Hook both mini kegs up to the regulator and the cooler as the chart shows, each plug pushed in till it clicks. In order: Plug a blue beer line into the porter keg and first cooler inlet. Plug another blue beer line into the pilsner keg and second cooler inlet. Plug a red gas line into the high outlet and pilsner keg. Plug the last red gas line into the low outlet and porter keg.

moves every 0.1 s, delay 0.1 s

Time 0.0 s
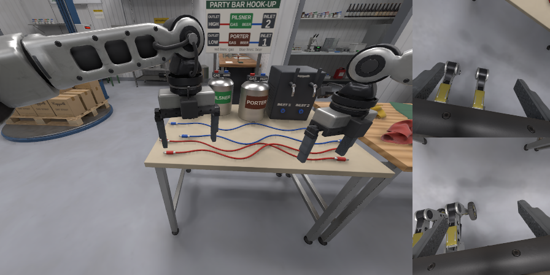C534 R573564324500600500598500522110e617505266 L489555326500600500598500521110e429511287 E487534

hold
B502500497
B507500488
B513500476
B519499465
R501500500 L501500501 B525499455
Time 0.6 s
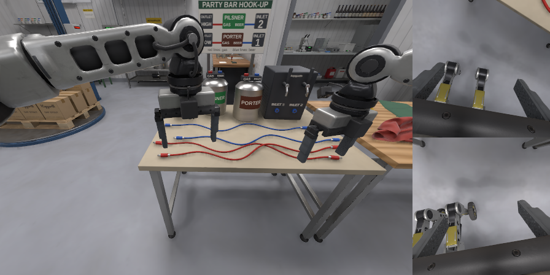C534 R574564324500600500598500522110e617506266 L489555326500600500598500521110e429511287 E487534

B531499445
R501501500 B535498437
B538497432
L501500500 B540497428
B542497425
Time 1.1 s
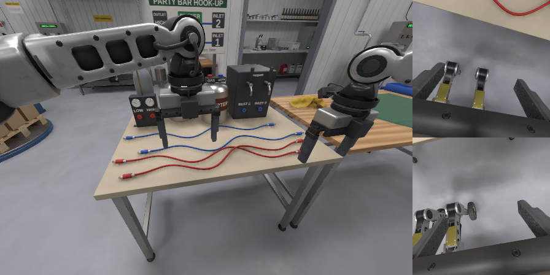C534 R574564323500600500598500522110e618506266 L489554326500600500598500521110e430511287 E487534

B542497424
L501500500 B541497425
B539498428
B537498433
B533498440
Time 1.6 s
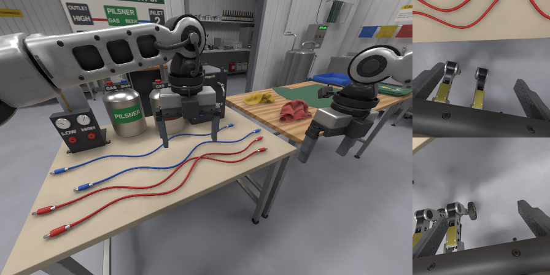C534 R574564323499600500598501522110e618506266 L489554326500600500598500521110e430511287 E487534

B529498448
L499500499 B524499457
B518500468
R499499500 B511500479
B505500491
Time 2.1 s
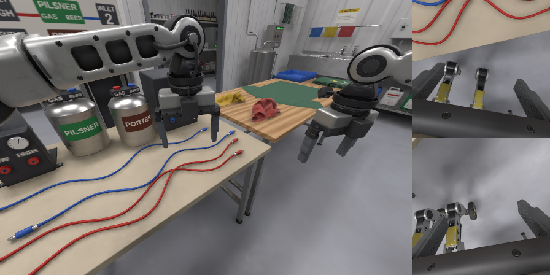C534 R574564323499600500598501522110e618506266 L489555326500600500598500521110e430511286 E487534

R499500500 B505500505
R499500500 L499500500 B513500520
B525501534
R499501502 L498501502 B536501547
B543502558
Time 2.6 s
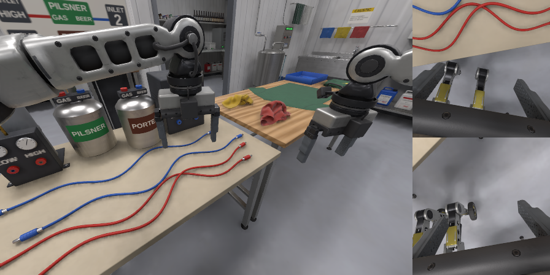C534 R573564324499600500598500522110e617505266 L489554326500600500598500521110e429511287 E487534

R499500501 B548503565
B550503568
R499500501 B550503568
B547503564
B542503557
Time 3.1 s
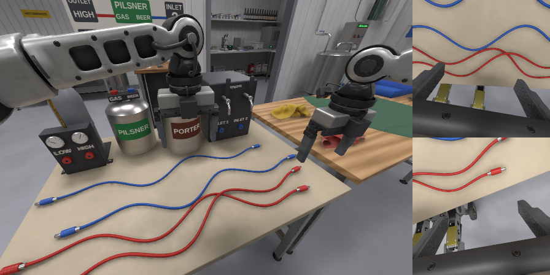C534 R573564324500600500598500522110e619505261 L489555326500600500598500521110e431511285 E487534

B534502547
B524501534
R501499498 B513500518
hold
R502500498 L502499499
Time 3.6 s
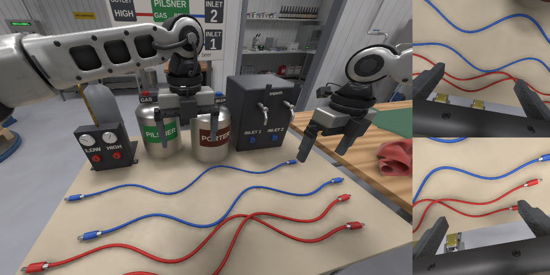C534 R573564324500600500598500522110e617505266 L489555326500600500598500521110e429511286 E487534

hold
hold
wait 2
E501501
E514509
E536522
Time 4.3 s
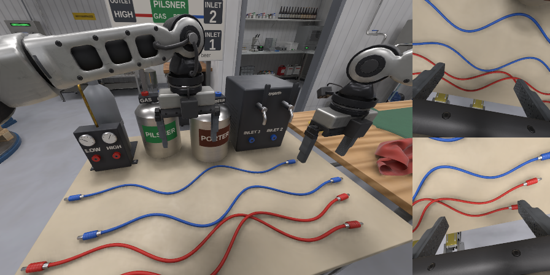C534 R574564323500600500598500522110e618505266 L489554326500600500598500521110e430511287 E488534

E553532
E550530
hold
hold
hold
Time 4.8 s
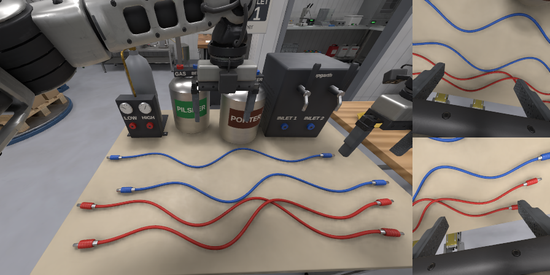C541 R592561307500600500600500501110e623503242 L510552327500600500600500500110e444508301 E500541

hold
hold
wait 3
R500500503502499500500
R501499509505497499500
R502498516508495499500
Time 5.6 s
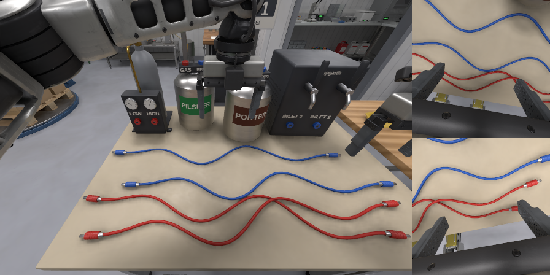C542 R594561307500600502600500500110e623503240 L512551327500600500600500499110e445508302 E501542

R502497523512493498500e500500500
R502495529515491497500e500498498
R503490534518488496500e499498499
R502485539522485494500e500500499
R501480543525483492500e500500499
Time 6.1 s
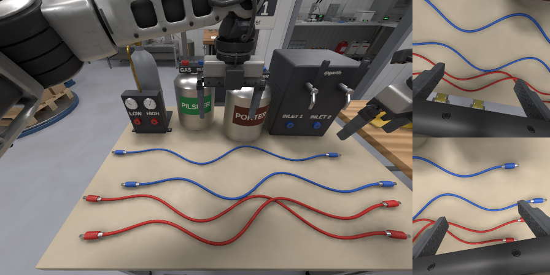C542 R595556324503594534597490520110e623502240 L512551327500600500600500499110e445508302 E501542

R498473545527481490500e500500499
R495466546528478488500e500500499
R491459544530475485500e500500499
R487453540532474482500e501501498
R482448534533473479500e501501498
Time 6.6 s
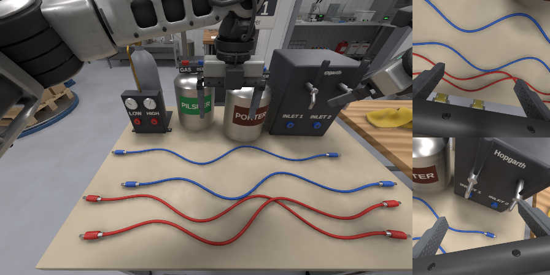C542 R591536348498561579575449542110e623501239 L512551327500600500600500499110e445508302 E501542

R477446527534472476500e501502499
R473447519534471472500e501501499
R471452511533471467500
R471460504533472463500
R472472497533473460500
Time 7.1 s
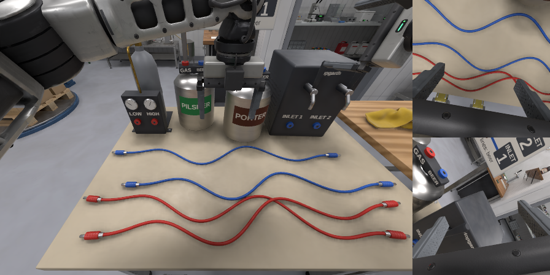C542 R577510357468513594509402517110e623501239 L512552327500600500600500499110e445508302 E501542

R474486492532474457500
R477500488530476455500
R482513486528477456500
R486524484525478458500
R491530483522479460500
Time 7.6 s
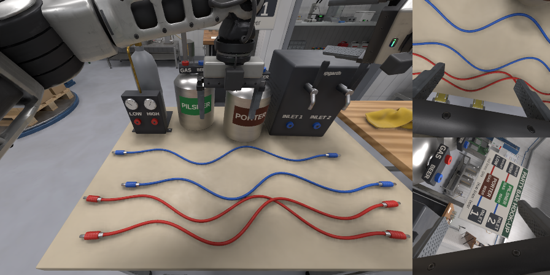C542 R565512351434507575440435453110e623503241 L512552327500600500600500499110e445508302 E501542

R495534483519479464500
R498536482516480468500
R502535483513481472500
R505532484511483476500
R506528485508485480500
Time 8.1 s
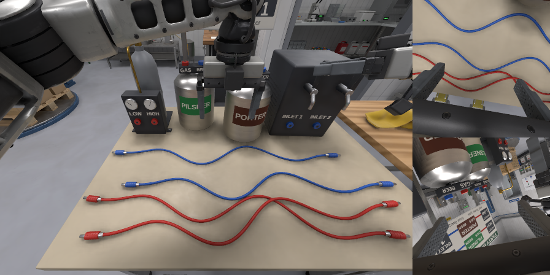C542 R565531341421531552443492418110e624505242 L512552327500600500600500499110e445508302 E501542

R506523487506488484500
R505517491504491488500
R503511494502494493500
R501506497501497496500
R501502499500499499500
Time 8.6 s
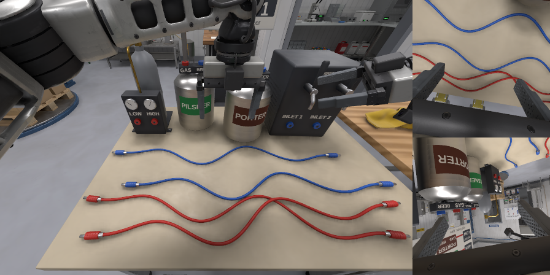C542 R567539337421544543456508411110e624505243 L512552327500600500600500499110e445508302 E501542

hold
hold
R502505495501499502496e502505496 L497502501
R505512489502497504486e507517491 L492504502
R510523482503496506500e512534485 L486507503500499500500
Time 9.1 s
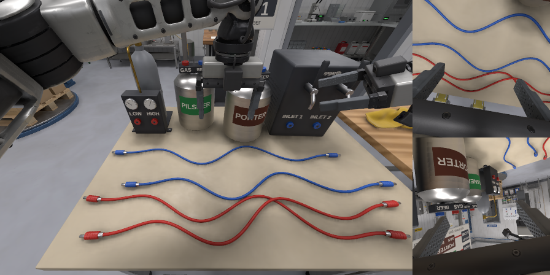C542 R569542334419541542458508410096e625508241 L510552328500600500600500499110e443508302 E501542

R514532476504494508484 L480509505500498500495
R516538474504492508500e509543483 L474512507501494501500
R518542477505492505480e503523493 L470513508502490502485
R521546482505492499500e502521497 L468513509502487503500
R525549488503493492483e501529501 L468513509503485503490
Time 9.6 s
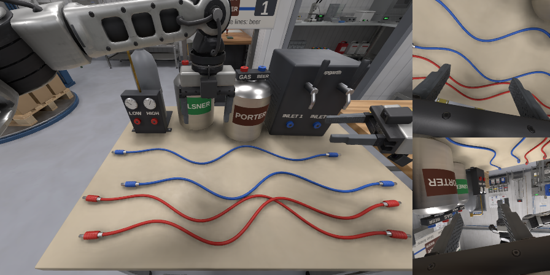C542 R577560323411529534468512406060e629524235 L497557331498600502599502510093e433510302 E501542

R525546496502494484500 L468513508503484503500
R524540504501496478489e498532502 L468512508503483503489
R521529510500498475500e497520506 L469510509503483503500
R518525511499500475500e498511508 L469513508503484503489
R516520511499501475500e498509508 L468513508502484503500
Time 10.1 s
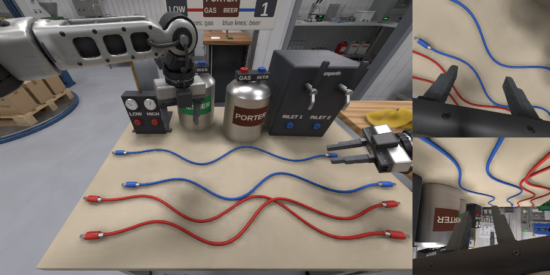C542 R590583324426561528483523404032e628541237 L478566336490599507590506544061e419513299 E501542

R515516511499501474500e498508509 L468512508503483503489
R515514512499501474500 L469512508503483503500
R515513512498501475500 L469512508503484503490
R514512512498502475500 L469511508503484503500
R513510511498502475500 L470511508503484503492
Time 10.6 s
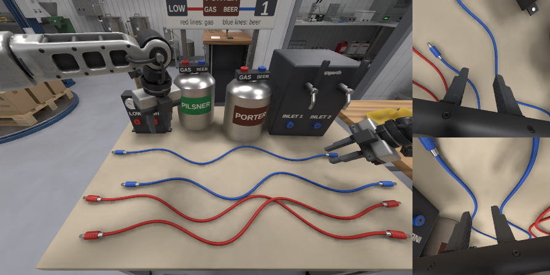C542 R598591331464589527493526404032e626547244 L460572340483598508571507570040e410515296 E501542

R513509511498502475500 L470512508503484503500
R513508511497502475500 L469512507503483503500
R512506511497502475500 L469512507503483503500
R512505511497502475500 L470512507503484503500
R512505511496503476500 L469512508503484503500
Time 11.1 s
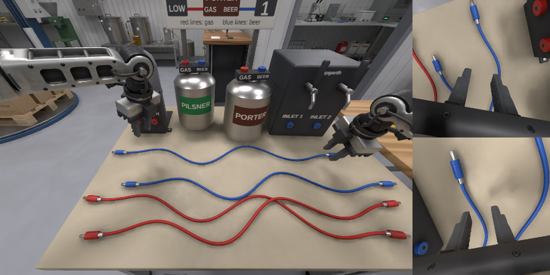C542 R604595336505597523501523403032e622551254 L445578344476597507548506588032e405518293 E501542

R511505511495503476500 L469512508503484503500
R510504510495503475500 L469513507503484503500
R509503510495503475500 L470513507503484503500e495502497
R508502510494503476500e482501527 L470515507503484503500
R508502510494503477500e483495527 L472517506503485503500
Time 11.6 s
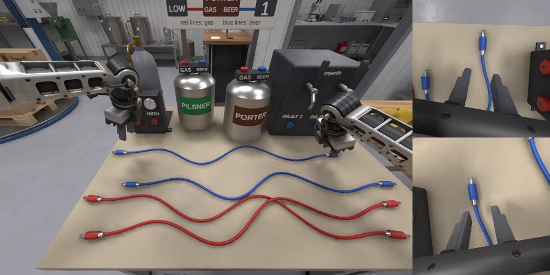C542 R610597342553584511503511401032e612556272 L426586349468595503515502599032e400522291 E501542

R506502510494503478500e482492527 L478520504502489502500
R505502509494504480500e480492526 L485519502501493501500
R503502507495504485500e482494521 L492515501
R501501504497503490500e487497513 L496511501
R501500502499501495500e494498506 L498506500
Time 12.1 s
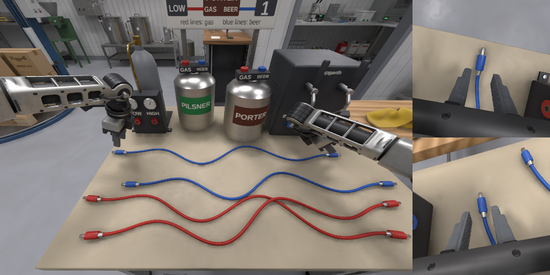C542 R612598347577564500499501400032e603552282 L419595350466594500503500600032e399525291 E501542

hold
R500501500
hold
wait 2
R503503500 L499504500500499500500
R506508500499500500497 L497510500500499500497
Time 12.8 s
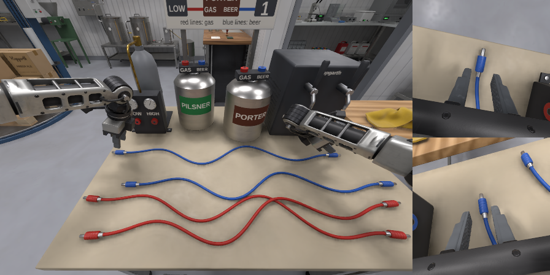C542 R613599347579562499499501400032e602552284 L418596350466594501502500600032e399526291 E501542

R511513499e502497499 L494518500
R514517499e503495499 L492523499
R515517499e503495499 L493523499
R512515500e502495499 L494519500
R508510500 L496513500
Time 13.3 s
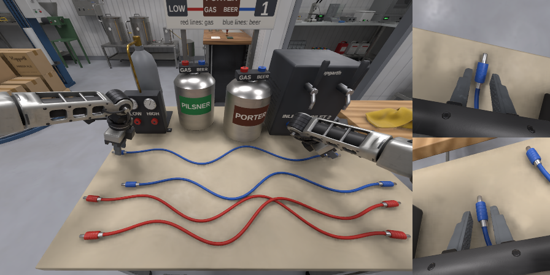C542 R619606347579561499499500400029e603551284 L415606350466594500502500600029e399530291 E501542

R504505500 L498508500
R502503500 L500504500
hold
hold
R499499500500500500471 L500500500501500500471
